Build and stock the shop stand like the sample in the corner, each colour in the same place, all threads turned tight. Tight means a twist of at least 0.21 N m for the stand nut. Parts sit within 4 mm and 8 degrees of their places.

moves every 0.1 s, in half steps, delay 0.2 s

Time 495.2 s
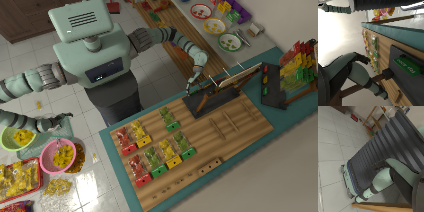C566 R351762334500600499547501588080t513490603i518589604m503590605e316651314 L561714369537566435588499548081t513513602i518408603m503408604e528689468

L427524450531502518500
L428520453532502520500
L431514455530500519500
L436510455531500518500
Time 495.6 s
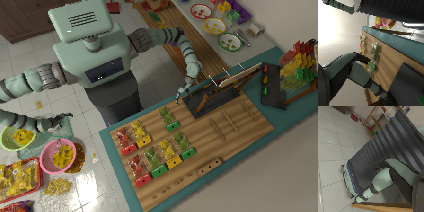C566 R351762334500600499547501588080t513490603i518589604m503590605e316651314 L544721358526584453588500547081t513513602i518408603m503408604e539685458

L438506456531500518500
L444502457531498518500
L452500455531498518500
L459498454530498519500
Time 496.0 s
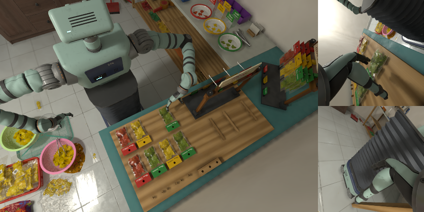C566 R351762334500600499547501588080t513490603i518589604m503590605e316651314 L529724348513597478587499549081t513513602i518408603m503408604e549684441

L465496455529498518500
L472494464523500513500
L480494475516500509500
L490496490
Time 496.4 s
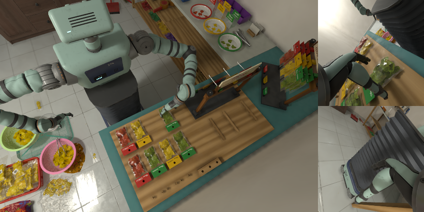C566 R351762334500600499547501588080t513490603i518589604m503590605e316651314 L523724340503600497587499549081t513513602i518408603m503408604e553687422

L498498499501500503500
hold
L501498503500500500500
L499500502
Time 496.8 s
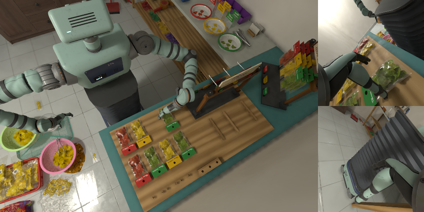C566 R351762334500600499547501588080t513490603i518589604m503590605e316651314 L521724339500600500587500549081t513513602i518408603m503408604e553687419

L501514503
L503530504500498500500
L503538504
L501538503t500496501i500504501m500502501
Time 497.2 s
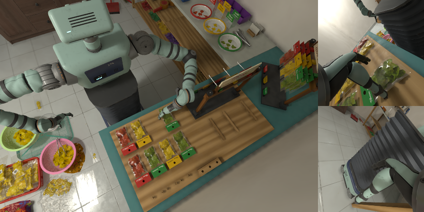C566 R351762334500600499547501588080t513490603i518589604m503590605e316651314 L521727339500600500587500550081t513513602i518408603m503408604e552689419

L501532503m500501500
L501524503t500493502i500505502m500501500
Lt500498501i500502501m500504501
L500500500i500506501m500504501
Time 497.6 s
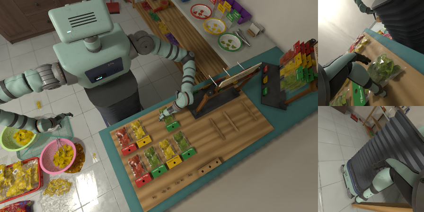C566 R351762334500600499547501588080t513490603i518589604m503590605e316651314 L522735339500600500587500550081t513508604i518413605m503410604e551692420

Lt500499501
Li500499500m500505500
L501498503t500501500m500505500
Lm500505500
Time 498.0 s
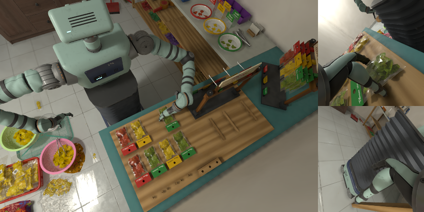C566 R351762334500600499547501588080t513490603i518589604m503590605e316651314 L522735339500600500587500550081t513509604i518415605m503414605e551692420

Lm500505500
Lt500496501i500502501m500501500
Lt500491502i500505501m500501500
hold
Lt499492502i500505501m500504500
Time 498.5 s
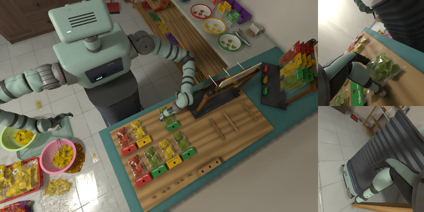C566 R351762334500600499547501588080t513490603i518589604m503590605e316651314 L522735339500600500587500550080t513509604i518414605m503418605e551692420

Li500505501m500505500
hold
L501498503t500493502
hold
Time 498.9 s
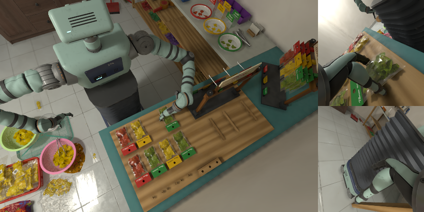C566 R351762334500600499547501588080t513490603i518589604m503590605e316651314 L522735339500600500587500550077t513507604i518416605m503419605e551692420

hold
L501478503e501498498
L501454503498500499500e507488499
L503440511492502498500e510478515
L509436521484504496500
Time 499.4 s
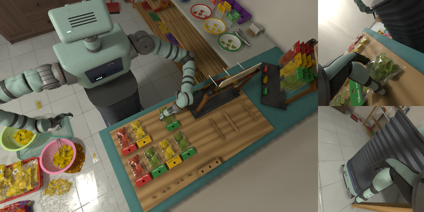C566 R351762334500600499547501588080t513490603i518589604m503590605e316651314 L522732339500600500587500550077t513507604i518416605m503420605e552691420

L515450534474504493500
L520468541466506490500
L526478544465506489500
L531482543465506489500
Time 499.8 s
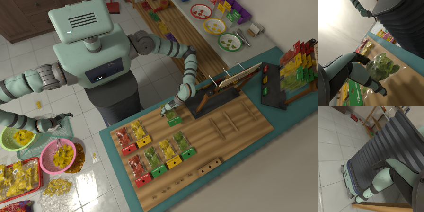C566 R351762334500600499547501588080t513490603i518589604m503590605e316651314 L525721344505599485588503548077t513507604i518416605m503420605e551685433

L537484541465506489500
L537486541465506489500
L538486542466504488500e449518570
L537486544467502486500
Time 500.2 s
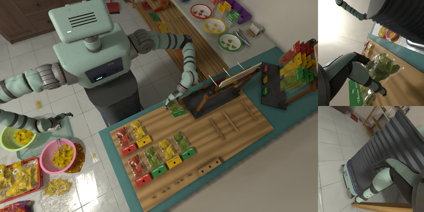C566 R351762334500600499547501588080t513490603i518589604m503590605e316651314 L533716353512588455591509541076t513507604i518416605m503420605e544684452

L534488546465502485500
L529488546466500483500
L526486547467498481500
L525486546467498481500
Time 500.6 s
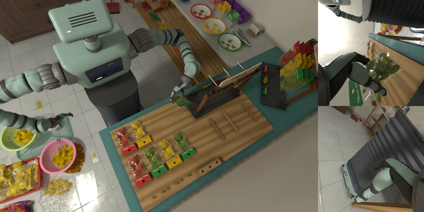C566 R351762334500600499547501588080t513490603i518589604m503590605e316651314 L540714361519574435592509538076t513507604i518416605m503420605e530690465

L524486543468496480500
L526484540470494481500t501493502m500502501
L532484536470492481500
L541484530468492480500
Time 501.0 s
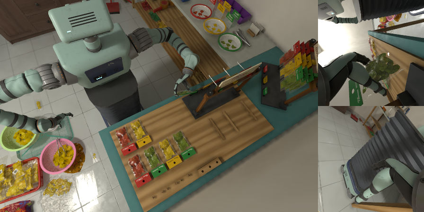C566 R351762334500600499547501588080t513490603i518589604m503590605e316651314 L547710371532549419592504539077t513507604i518416605m503420605e515696473

L548484520468490480500
L556486515470488481500
L562486512470488481500
L564488508471488482500
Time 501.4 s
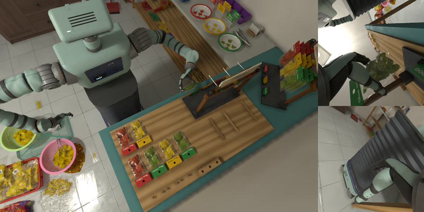C566 R351762334500600499547501588080t513490603i518589604m503590605e316651314 L557706376542526413590501544077t514507604i518416605m503420606e507703471

L553490504476490486500
L536492502483492490500
L520494502
hold
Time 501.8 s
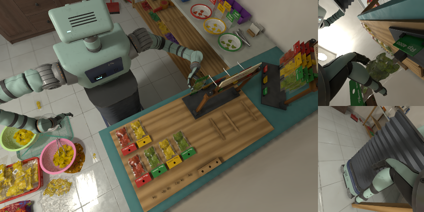C566 R351762334500600499547501588080t513490603i518589604m503590605e316651314 L570704377551503414586500551077t514507604i518416605m503420606e508710464

hold
hold
L498472499503498499500
L498446499506498501500e514486508
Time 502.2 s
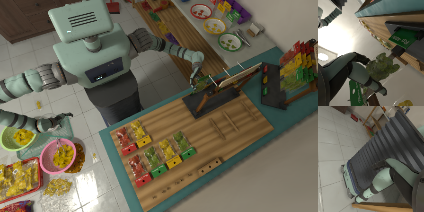C566 R351762334500600499547501588080t513490603i518589604m503590605e316651314 L571703377552501415585500552077t514507604i518416605m503420606e508710464

L500442500e517484507
L502450497
L504466493
L506482490t499494501i500505501
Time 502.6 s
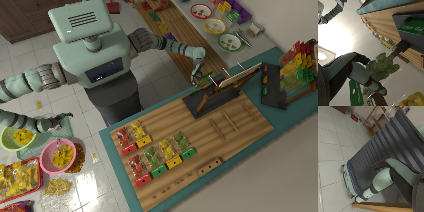C566 R351762334500600499547501588080t513490603i518589604m503590605e316651314 L571693377553504415585499553076t514507604i518416605m503420606e512707466

L508494486
L511498481
L518498469
L523500458
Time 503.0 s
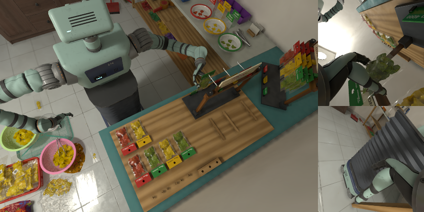C566 R351762334500600499547501588080t513490603i518589604m503590605e316651314 L574691372553504415585499553076t513507604i518417606m503421606e515706464

L526498453
L525498455
L518500469
L508502482
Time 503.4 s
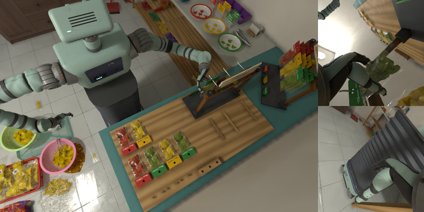C566 R351762334500600499547501588080t513490603i518589604m503590605e316651314 L579691363552504415585499552076t513507604i518417606m503421606e523706457

L502500492
L500500500500498500500
hold
hold
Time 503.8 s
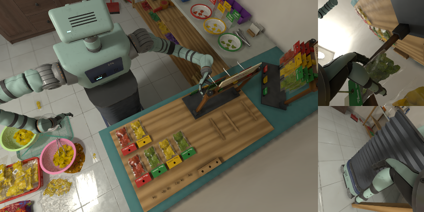C566 R351762334500600499547501588080t513490603i518589604m503590605e316651314 L581692360553504415585499553076t513507604i518417606m503421606e525707455

hold
L500496500
L502498497
L502500497t501493502i499504501m500501499
L500502500t501495502i499503501
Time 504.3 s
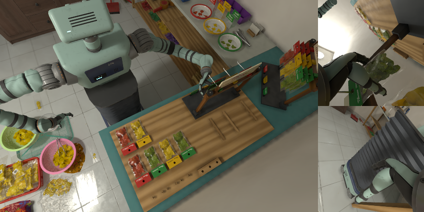C566 R351762334500600499547501588080t513490603i518589604m503590605e316651314 L581692360553504415585499553076t513507604i518417606m503421606e525707454

Lt500498500i500501500m500501500
Lt500501500i501500500m500499501
Lt500501500i501499500m500498501
Lt501502500i500498500m500497500
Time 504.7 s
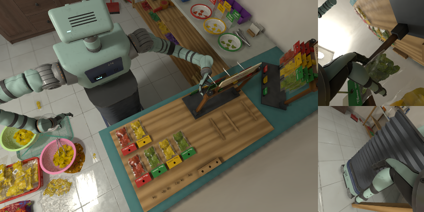C566 R351762334500600499547501588080t513490603i518589604m503590605e316651314 L581693359553504415585499553077t512508604i517416605m503420606e525707454

Lt501502500i500498500m500497500
L496496503t501504498i500496498m500493500
L490496510i500496498m500491498
L485496523t500502499
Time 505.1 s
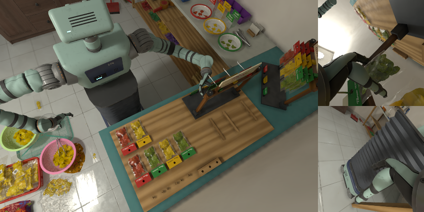C566 R351762334500600499547501588080t513490603i518589604m503590605e316651314 L581693360553504415585499553081t513512602i518413605m503414606e525707454

L478496538
L473496549
L467496559i500496498m500499500e454502536
L464498565e449502538
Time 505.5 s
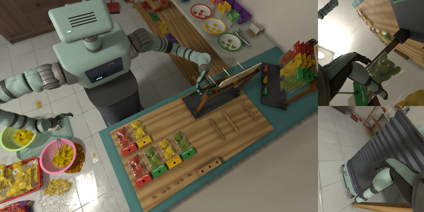C566 R351762334500600499547501588080t513490603i518589604m503590605e316651314 L576693367553504416585499553081t513513602i518413605m503409604e519707460

L469498556e456498533
L478496540e468496524
L488496521e482496511
Le496498503
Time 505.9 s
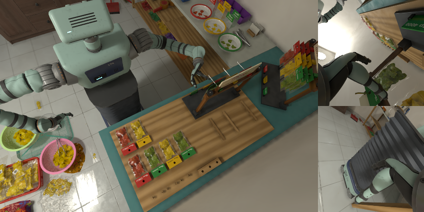C566 R351762334500600499547501588080t513490603i518589604m503590605e316651314 L570693379553504416585499553081t513513602i517413605m503408604e509707467

hold
hold
hold
L499498502
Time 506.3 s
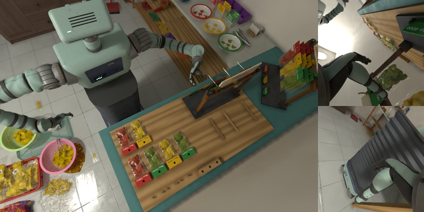C566 R351762334500600499547501588080t513490603i518589604m503590605e316651314 L569693379553504415585499553081t513513602i517412605m503408604e509706468

hold
hold
L484506496506502506500
L468514487513506510500
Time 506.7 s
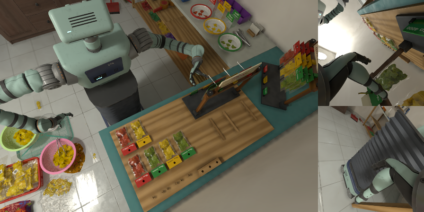C566 R351762334500600499547501588080t513490603i518589604m503590605e316651314 L569693379553504415585499553081t513513602i517412605m503408604e509706468

L458522469519508515500
L451528452523510520500
L446530445527512522500e536480497
L446530440528512523500e545480489
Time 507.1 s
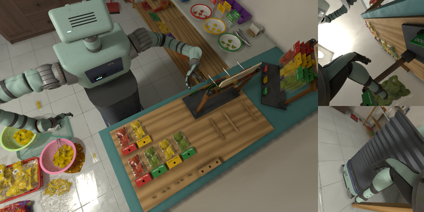C566 R351762334500600499547501588080t513490603i518589604m503590605e316651314 L560699372547521414587502549081t513513602i517412605m503408604e511703470

L447530436527512522500
L446528433528512520500
L446528433529510521500
L445526430529510521500
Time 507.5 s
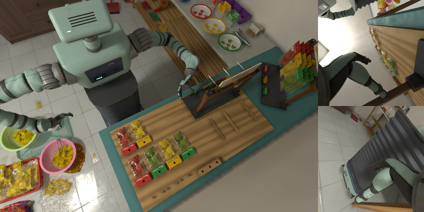C566 R351762334500600499547501588080t513490603i518589604m503590605e316651314 L546708356533549419591507541081t513513602i518412604m503408604e523698465

L441522430528510520500
L436520430528508520500e562494422
L431518431530506519500e557502410
L425514433531506518500e550504402
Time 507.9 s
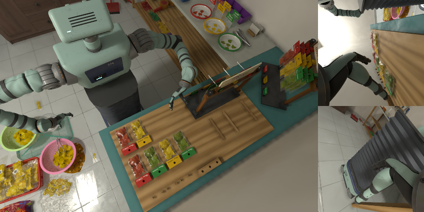C566 R351762334500600499547501588080t513490603i518589604m503590605e316651314 L535714343520567428592513538081t513513602i518412604m503408604e537695452

L419512436530506517500e538510395
L415510439531504515500
L412508444529502514500
L409506445528502511500
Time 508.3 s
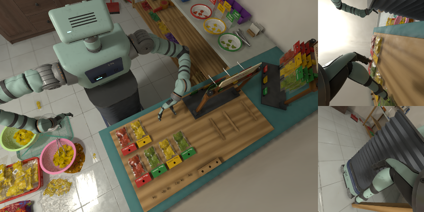C566 R351762334500600499547501588080t513490603i518589604m503590605e316651314 L517718329509584446591515538081t513513602i518411604m503408604e546697429

L409506446528502511500
L407504450529500509500
L405504453527498506500
L403504457525498505500
